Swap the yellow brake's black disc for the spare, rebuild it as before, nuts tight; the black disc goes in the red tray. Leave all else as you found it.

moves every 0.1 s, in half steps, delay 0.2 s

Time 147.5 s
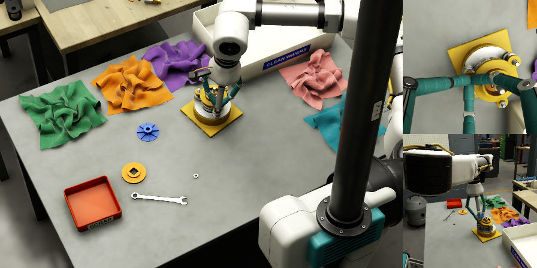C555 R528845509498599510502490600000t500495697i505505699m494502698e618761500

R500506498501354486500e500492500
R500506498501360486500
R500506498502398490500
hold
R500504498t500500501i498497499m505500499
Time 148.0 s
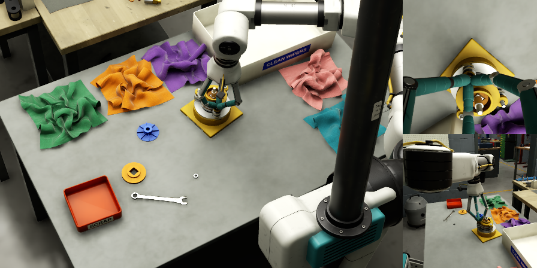C555 R528845509498600509415493552000t500494697i504505698m493501698e617758500

R500500498500492498500t500495501i504500500m499503500
R500494498t500493502i507502501m496505501
R500488498t500492502i508502501m494505501
Rt500494501i506502501m495504501
Rt500498501i502501501
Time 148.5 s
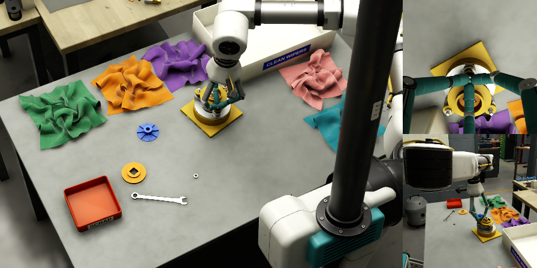C555 R528845509498600509405495530006t500490698i508505698m492504699e617758500

Rt500501500m500501500
Rt500501500i499500500m501499500
hold
hold
R498496498499546504500
R498496498498592508500
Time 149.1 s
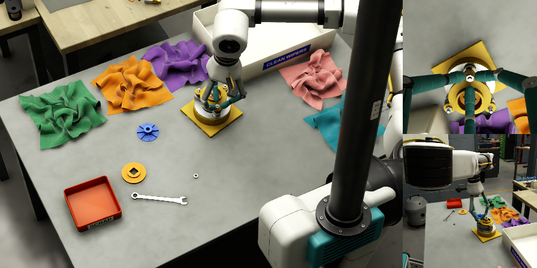C555 R528844509498600509405495530015t500486700i512507700m488507699e618757500

R499498496497626512500
R501498496497638514500
R500498498499642514500e504508499
R500498498499644514500
R498498498497644514500
